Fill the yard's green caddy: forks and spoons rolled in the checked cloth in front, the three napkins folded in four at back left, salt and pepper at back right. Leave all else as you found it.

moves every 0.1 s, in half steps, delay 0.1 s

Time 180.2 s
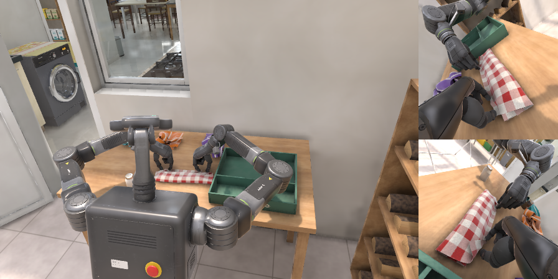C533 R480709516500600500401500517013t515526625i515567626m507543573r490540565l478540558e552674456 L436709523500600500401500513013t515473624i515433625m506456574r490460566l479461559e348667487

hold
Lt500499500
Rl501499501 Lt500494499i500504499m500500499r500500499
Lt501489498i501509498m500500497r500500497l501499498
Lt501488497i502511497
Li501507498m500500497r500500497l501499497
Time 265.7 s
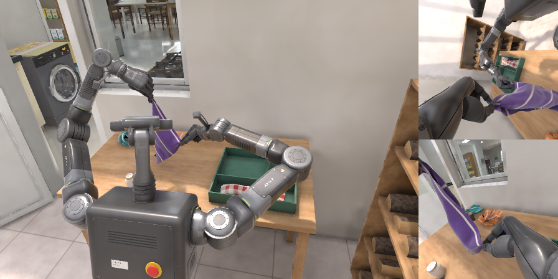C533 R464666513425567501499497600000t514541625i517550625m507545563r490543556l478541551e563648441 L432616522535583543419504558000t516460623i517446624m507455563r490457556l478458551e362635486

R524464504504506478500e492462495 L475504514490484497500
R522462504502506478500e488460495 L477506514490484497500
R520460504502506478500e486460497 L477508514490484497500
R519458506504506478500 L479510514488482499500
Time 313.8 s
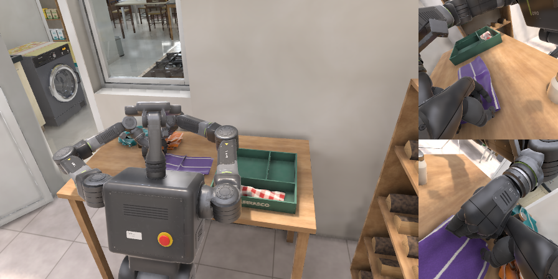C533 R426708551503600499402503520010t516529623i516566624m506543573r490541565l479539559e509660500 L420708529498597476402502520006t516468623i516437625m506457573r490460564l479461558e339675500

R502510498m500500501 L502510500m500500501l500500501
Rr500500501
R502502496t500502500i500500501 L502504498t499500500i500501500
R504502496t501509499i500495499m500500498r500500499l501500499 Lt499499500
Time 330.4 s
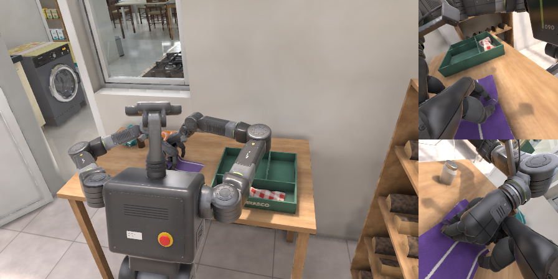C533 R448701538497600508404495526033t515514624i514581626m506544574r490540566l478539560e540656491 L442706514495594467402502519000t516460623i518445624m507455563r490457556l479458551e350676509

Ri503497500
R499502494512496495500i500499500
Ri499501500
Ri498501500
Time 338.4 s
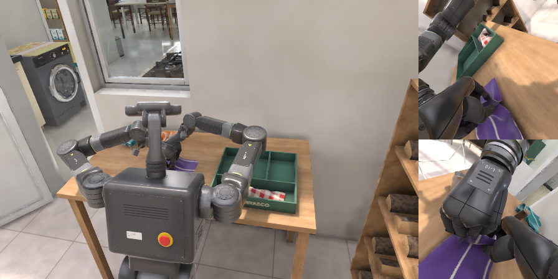C533 R446701533499600492402500519000t517540623i519554624m507545563r490543556l478542551e536657493 L443699516504598519402500521000t516460623i518445624m507455563r490457556l478458551e343669505

R504452498 L504454498
R506442499 L506446498
R506438498e498468494 L508442497
R510436497 L512438497
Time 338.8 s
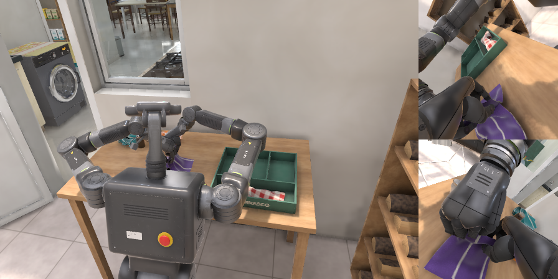C533 R447691533499600492402500519000t517540623i519554624m507545563r490543556l478542551e535652492 L443691516504598520402500521000t516460623i518445624m507455563r490457556l478458551e346665506

R512434495 L514436497
R518436495 L518438495
R520438494 L522442494e531464515
R524444494 L526448494e533464515
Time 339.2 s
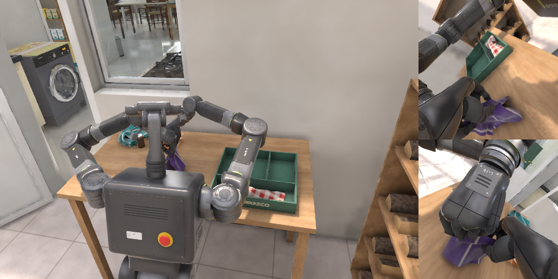C533 R448681533499600492402500519000t517540623i519554624m507545563r490543556l478542551e535648491 L445681515504598520402500521000t516460623i518445624m507455563r490457556l478458551e349661508

R525452492 L526454494
R525462492 L525464492
R521472492 L521474492
R514484495 L514484495
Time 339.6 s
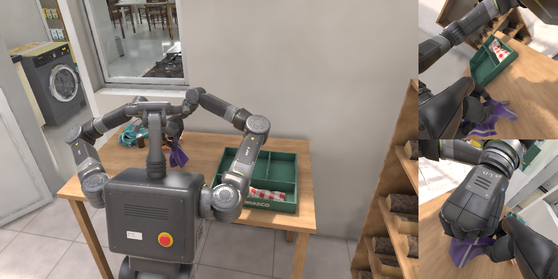C533 R453671532499600492402500519000t517540623i519554624m507545563r490543556l478542551e538644489 L450671514503598519402499521000t516460623i518445624m507455563r490457556l478458551e356654511

R508490497 L506492498
R502496498
hold
hold
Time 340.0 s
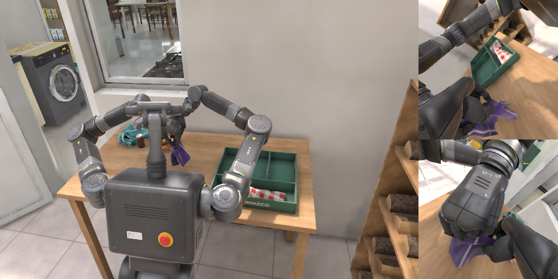C533 R455670532499600492402500519000t517540623i519554624m507545563r490543556l478542551e538644489 L451670514504598519402499521000t516460623i518445624m507455563r490457556l478458551e356653512

hold
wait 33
R504498498 L504498498
R512498497 L512498495
R520498494e515498491 L520498494
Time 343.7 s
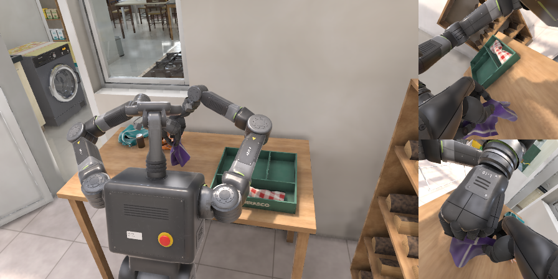C533 R455670532499600492402500519000t517540623i519554624m507545563r490543556l478542551e539644489 L452670514504598519402500521000t516460623i518445624m507455563r490457556l478458551e357653512

R530496493 L530498493
R535496491 L536496493
R542498492 L541498490
R544498492 L543498490
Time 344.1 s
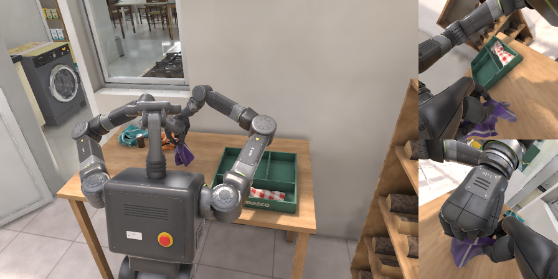C533 R461670531499600492402500519000t517540623i519554624m507545563r490543556l478542551e543644486 L458670513504598519402499521000t516460623i518445624m507455563r490457556l478458551e362652514

R549498490 L549500488
R553498489 L551498488
R557500489e536506477 L555500487
R559500489 L557500487e553486512
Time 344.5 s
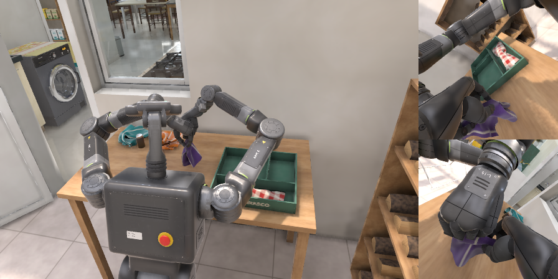C533 R471670529499600492402500519000t517540623i519554624m507545563r490543556l478542551e550646482 L468670511503598519402499521000t516460623i518445624m507455563r490457556l478458551e372650517

R561500489 L561502487e557482509
R563500487 L565502486
R565504486 L567504484
R569506486 L567508484
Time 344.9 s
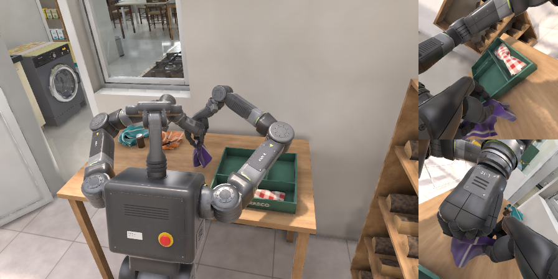C533 R482670528499600492402500519000t517540623i519554624m507545563r490543556l478542551e556647478 L478671510503598519402499521000t516460623i518445624m507455563r490457556l478458551e380647519

R571508488 L567510484
R571508486 L569510486
R569510486e535512463 L569512484
R569514486 L569514484
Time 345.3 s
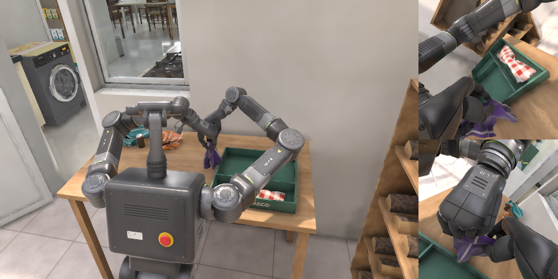C533 R496672525498600492402500519000t517540623i519554624m507545563r490543556l478542551e564651472 L492673507503598519402499521000t516460623i518445624m507455563r490457556l478458551e392646520

R569516486 L567518484
R567520486 L567520484e564500493
R567522486 L567524484
R565524486 L563524485
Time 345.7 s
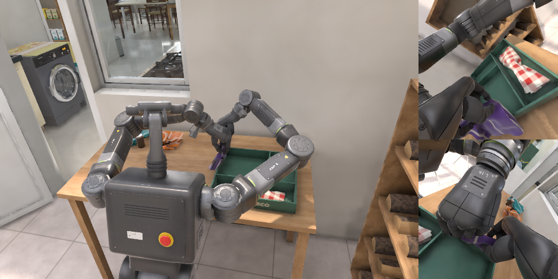C533 R509676523498600492402500519000t517540623i519554624m507545563r490543556l478542551e570654464 L506677505503598519402499521000t516460623i518445624m507455563r490457556l478458551e405646519

R563528487 L561528485
R559530489 L557532485e555498485
R553532489e518514470 L553534485e547482482
R551534490 L549536488e540472479
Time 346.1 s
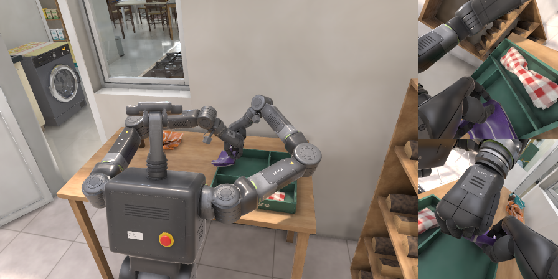C533 R522682521498600492402500519000t517540623i519554624m507545563r490543556l478542551e575658458 L518683502503598519402499521000t516460623i518445624m507455563r490457556l478458551e417647517

R547536490 L545538488e542486480
R543540490 L541540488
R538540493 L535540489
R534538493 L531538491
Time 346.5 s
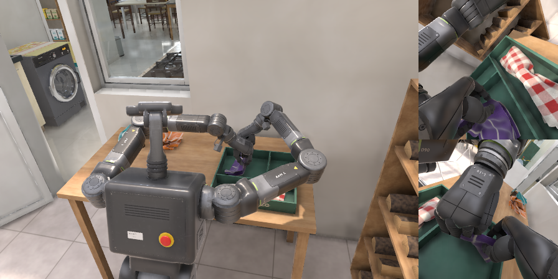C533 R532691519499600492402500519000t517540623i519554624m507545563r490543556l478542551e579662451 L528692500503598519402499521000t516460623i518445624m507455563r490457556l478458551e426645513

R528536494 L527538492e532536495
R526536494 L525536492e528538496
R522534494 L519534492
R518530496 L516530495
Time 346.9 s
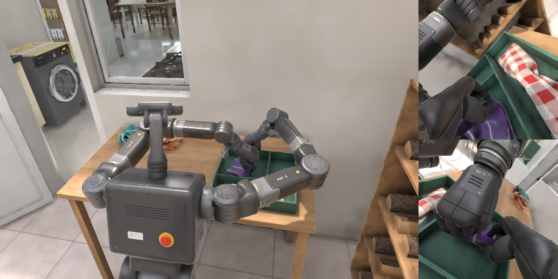C533 R537698519499600492402500519000t517540623i519554624m507545563r490543556l478542551e580665448 L533700499503598519402499521000t516460623i518445624m507455563r490457556l478458551e431651512

R512526495 L512526495
R508520497 L508522495
R504510498 L504512496
hold
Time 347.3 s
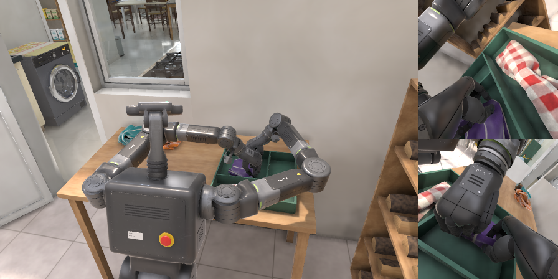C533 R540703518499600492402500519000t517540623i519554624m507545563r490543556l478542551e581666447 L535704498503598520402499521000t516460623i518445624m507455563r490457556l478458551e434654511

hold
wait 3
R496496500 L496498498
R494496501
hold
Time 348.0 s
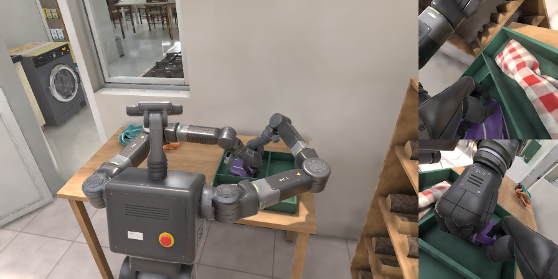C533 R539703518499600492402500519000t517540623i519554624m507545563r490543556l478542551e581666447 L535704498503598520402499521000t516460623i518445624m507455563r490457556l478458551e433654511

L496496498
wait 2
L498498498
Lt501485494i501514494
R498498500t500508497i499492497m500499503r500499502l501499502 Lt500492497i500508497m500500503r500501502l500500501
Rt499496500i498504500m500498507r500498507 Lt499503500i498497500m500500506r500501504l500501503
R496500500t499489501i497510501m499499507r500499506l501498507 L496498498t499511501i498490501m500503507r500502508l500502505
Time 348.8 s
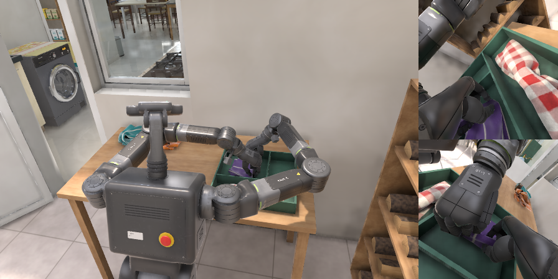C533 R539703518499600492402500519000t516540623i518554624m507544565r490542557l478542552e580666447 L535704498503598520402499521000t516460623i517445624m507456565r490458557l478458552e433654512

R496500498t499488502i498512502r500499504 Lt499512502i498489502m499501508r500501505
R496502498m500500502r500500502
Ri499503501m500500502r500500502l500499502 L496498500t500503501r500500502l501500502
Rt500499500m500500502r500500502
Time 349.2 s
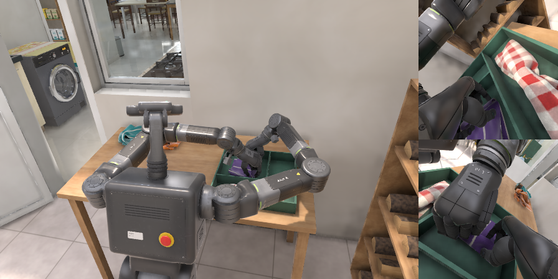C533 R539704518499600492402500519010t515529625i515565626m506544571r490541563l479540558e580667447 L535704498503598519402499521010t515471624i515435626m506457573r490459563l478460556e433654512

R498496498m500500502r500500502l500499501 L498496498i500501500
R502490498m500500502l500500501 L504490498r500500502l500500502
R510484495m500500502r500499501 L510484495r500501501
R516478495r500499501 L516478495
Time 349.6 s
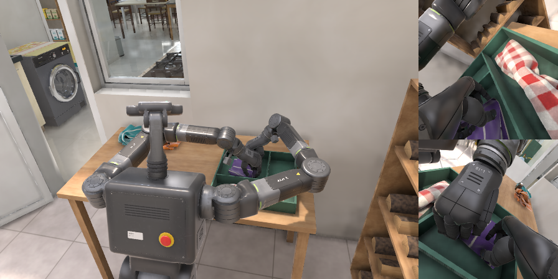C533 R539703518499600492402500519011t515528625i515566626m506543573r490541565l479539559e580667447 L535704498503598519402499521011t515472625i515434626m506457574r490459565l479460558e433654512

R518476495 L517476493l500501501
R516478495 L516476495
R514480495 L512476495
R508478497 L504468498
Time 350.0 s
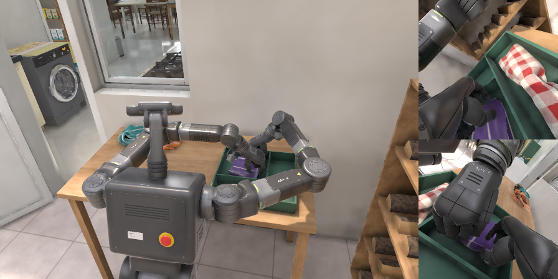C533 R543700518499600492402500519011t515528625i515566626m506543574r490540566l479539560e581666447 L538700497503598519402499521011t515472625i515435626m506457574r490460566l478461560e436652510

R504472498 L496458498
R500464498 L484444503e492472499
R502458498e497482506 L474434506e482462502
R504450498 L461428509e468442501
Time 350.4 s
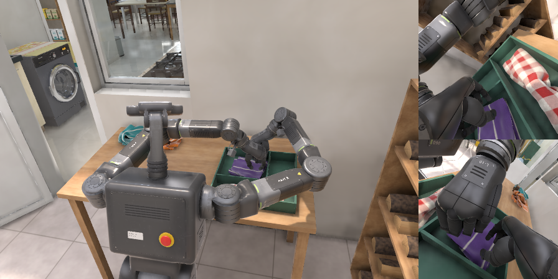C533 R544694517499600492402500519011t515528625i515566626m506543574r490540566l479539560e581663447 L538692498504598519402499521011t515472625i515435626m506457574r490460566l478461560e435647509

R504446498 L447428513e454444506
R506444496 L431432514e443448511
R508442495e496492504 L421438519e429450512
R510440497e493482513 L416444523e423458511
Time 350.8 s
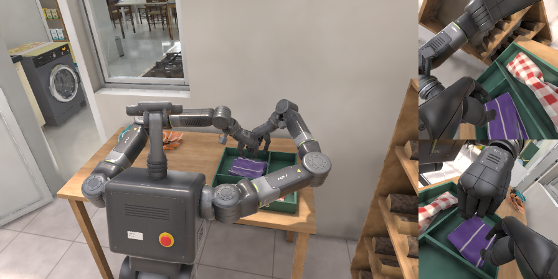C533 R545686517499600492402500519011t515528625i515566626m506543574r490540566l479539560e580660448 L529680500504598520402499521011t515472625i515435626m506457574r490460566l478461560e427638510

R510440497e493478511 L412450524e421470515
R512442495 L410456522
R512448495 L413464519
R512452495 L421468519
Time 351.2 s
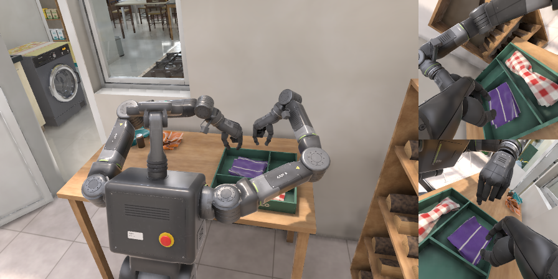C533 R548675517499600492402500519011t515528625i515566626m506543574r490540566l479539560e579656450 L513671504504598520402500521011t515472625i515435626m506457574r490460566l478461560e411632513

R512456495 L429474518
R510462495 L439480515500500502500
R508470495 L453486510
L472490504
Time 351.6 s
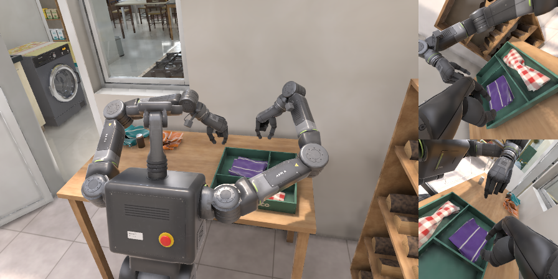C533 R550666516498600492402500519011t515528625i515566626m506543574r490540566l479539560e577653451 L498665508504598520402499521011t515472625i515435626m506457574r490460566l478461560e396632515

hold
hold
hold
R496496500 L496498500t500499500i500501500
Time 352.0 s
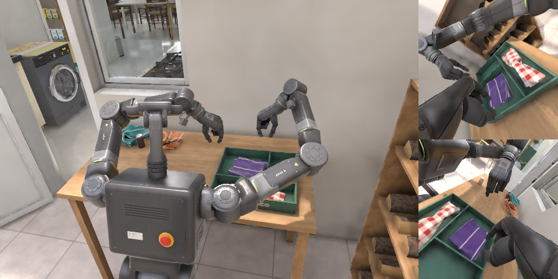C533 R551665516499600492402500519011t515528625i515566626m506543574r490540566l479539560e577653451 L496665509503598520402499521011t515472625i515435626m506457574r490460566l478461560e395632515

R488496505500502500500 L488496501498496498500t500504500i500496500
R479498512500504502500 L480496504494492497500
R469502517502506502500 L472494506490490495500i500496499m500500501
R463502519502508502500 L467494509488488495500
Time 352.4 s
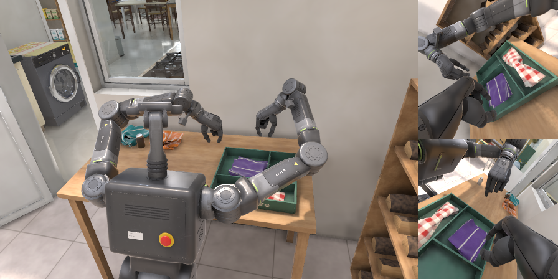C533 R550665517498600492402500520011t515528625i515566626m506543574r490540566l479539560e577652452 L494664509504598518402500518014t515474625i515432626m506457574r490460566l478461560e393632515

R460502521504508502500e495498510 L461494511487486493500
R456502524504508502500e493498515 L457492512485484493500
R452504528504510502500e491496517 L453492512483482491500
R448506530502510502500 L449492514483480491500
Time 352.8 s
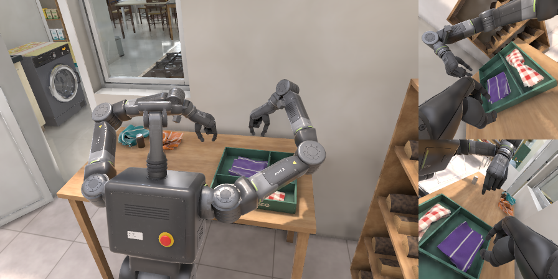C533 R542666521497600494403498525011t515528625i515566626m506543574r490540566l479539560e576652454 L488664511506599510401506509017t515476625i515431625m506457575r490460566l478461560e385635515

R445504533504510504500 L447492515481478492500
R441504533504512504500 L443492517479478492500
R439506537504512504500 L439492517479476490500
R437508539504512504500 L437492519479476490500
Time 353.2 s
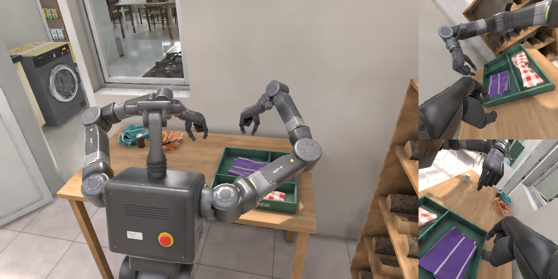C533 R532667528494600496405496531011t515528625i515566626m506543574r490540566l479539560e574653458 L478663514512599499401512494017t515476625i515430625m506457575r490460566l478461560e373638514

R433508540504512504500e482498528 L435492519479476490500
R433508538506514503500e482494528 L436494521477476490500
R431508540506514503500e480496528 L434494522477474490500
R429510542506514505500e477500534 L432494522475474490500
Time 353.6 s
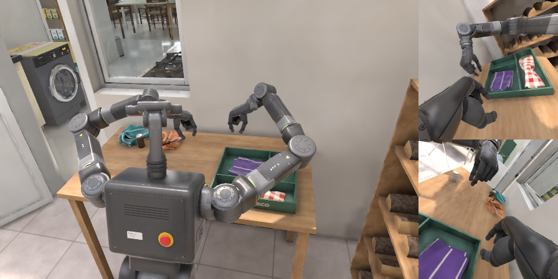C533 R518669537492600499409493540011t515528625i515566626m506543574r490540566l479539560e570652464 L465661518521597486405517474017t515476625i515430625m506457575r490460566l478461560e357645510

R425512544504514506500 L432492524475472490500
R425512544504516506500 L432494524475472488500
R427512544506516503500 L434494524477474488500e440520461
R427514544506516503500 L434496524477474490500e444520461
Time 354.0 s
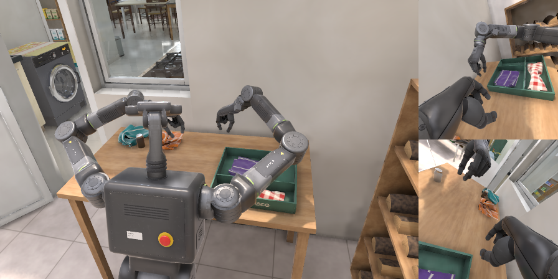C533 R506672545489599502413489547011t515528625i515566626m506543574r490540566l479539560e566652469 L454660522530592477412518456017t515476625i515430625m506457575r490460566l478461560e347649505

R427516544506514503500 L434494526477474490500
R428518546506514505500 L436498525477474490500
R430518546506514505500e461500537 L438496527477474490500
R431520544506516503500e459496536 L440498525477476490500
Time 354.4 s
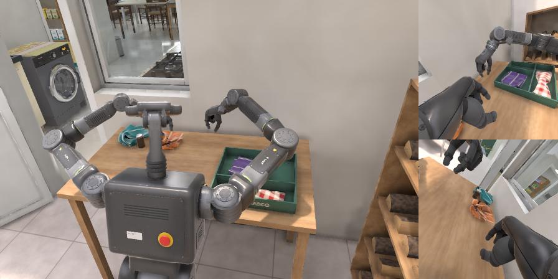C533 R490676555487599508419485556011t515528625i515566626m506543574r490540566l479539560e558652478 L440660527543584468424516437017t515476625i515430625m506457575r490460566l478461560e334654495

R431520544506516503500e455496536 L444498525479476490500
R433522544506514503500e453500536 L446498525479476492500
R435524544504514506500 L450498526481478492500
R439526541504514506500 L454500526481480492500
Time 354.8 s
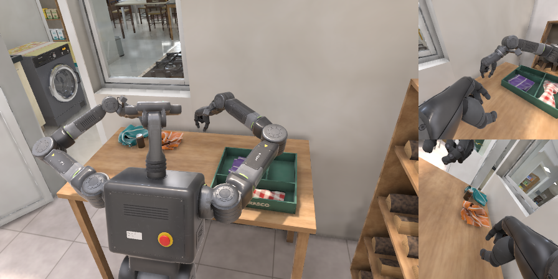C533 R478679563486598512424481563011t515528625i515566626m506543574r490540566l479539560e551652483 L431659531553577465435511425017t515476625i515430625m506457575r490460566l478461560e330657489

R441526541506514503500 L460500525483482491500
R445526539506514503500 L464502521485482493500
R449526536506512503500 L468502521488484495500
R453530534504512504500e452508524 L472500520488486495500
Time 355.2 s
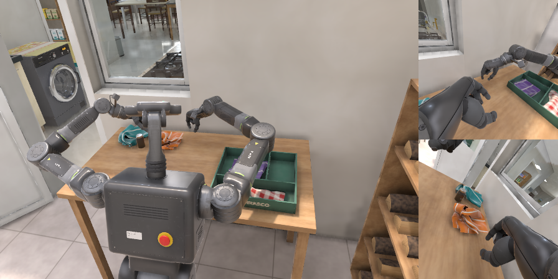C533 R466685572484597516431478569011t515528625i515566626m506543574r490540566l479539560e542653489 L423660536562570464445505417017t515476625i515430625m506457575r490460566l478461560e326659485

R457532532504512504500e454508522 L477500518488488495500
R461530531504512504500e456510520 L483500513492490497500
R466532527504510504500e459516519 L491500507496494498500
R470532525504508502500
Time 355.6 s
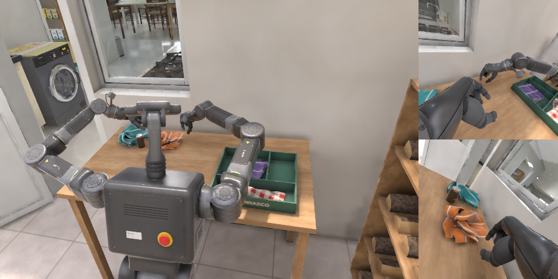C533 R456692579483597519437474574011t515528625i515566626m506543574r490540566l479539560e531655494 L418660541568565464453500412017t515476625i515430625m506457575r490460566l478461560e324660482

R476530522504508502500
R480528520504508502500 L502498496500500500500
R483524515504506502500
R487520511502506502500
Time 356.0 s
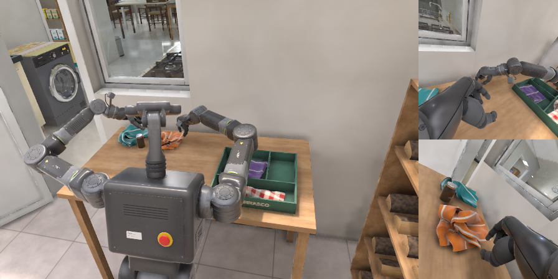C533 R452697584483596522441472576011t515528625i515566626m506543574r490540566l479539560e527657496 L417660541568564464453500412017t515476625i515430625m506457575r490460566l478461560e324660482

R494512504 L502496498
hold
R502498498
hold
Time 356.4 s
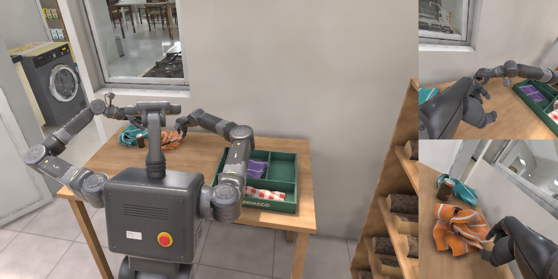C533 R450701586483596523443471577011t515528625i515566626m506543574r490540566l479539560e525659497 L417660541568564464453500411017t515476625i515430625m506457575r490460566l478461560e324660482

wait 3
R504498496 L506498498
hold
hold
R502496498
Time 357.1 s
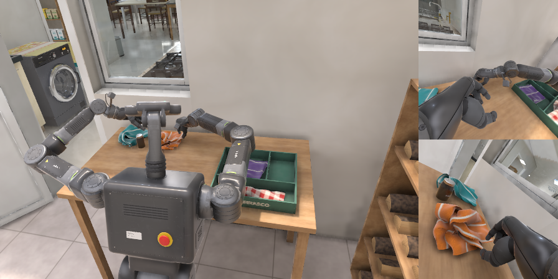C533 R450701585483596523443471577011t515528625i515566626m506543574r490540566l479539560e525659497 L418660541568564464453500412017t515476625i515430625m506457575r490460566l478461560e325660483

R502496498
hold
R502500498
R500506498
R498512498
R496518498
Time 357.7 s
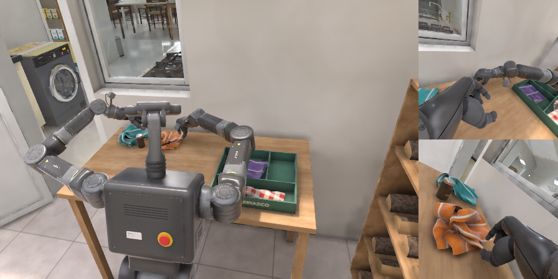C533 R450702586483596523443471577011t515528625i515566626m506543574r490540566l479539560e525660497 L418660541568564464453500411017t515476625i515430625m506457575r490460566l478461560e325660483

R496520500
R498522500
R498520500
R498516500
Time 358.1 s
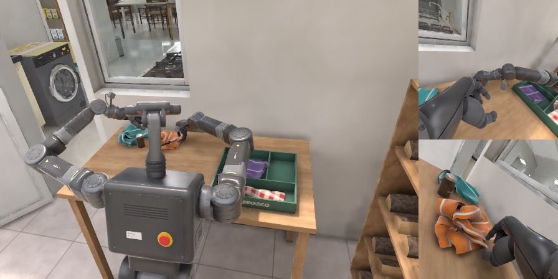C533 R450706586483596523443471577011t515528625i515566626m506543574r490540566l479539560e524662497 L418660541568564464453500411017t515476625i515430625m506457575r490460566l478461560e325660483

R498508500
R500502498
hold
Rt500501500i500497500
Rt500502500
Rt500503500i500496500
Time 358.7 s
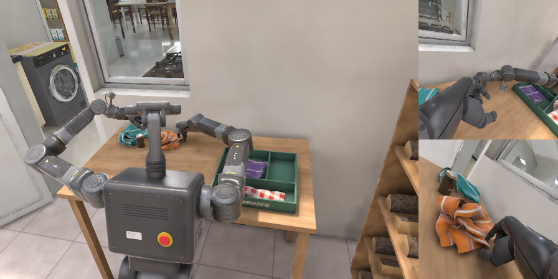C533 R449708586483596523443471577010t515529624i515565626m506543574r490540566l479539560e523663498 L418660541568564464453500411017t515476625i515430625m506457575r490460566l478461560e325660483

R500498498t501504499i501494498
Rt501508498i502490497m500500498r500501498l500500498
Rt501513496i502486495m500500497r500500497l501500497
Rt502518494i503483494m500500497
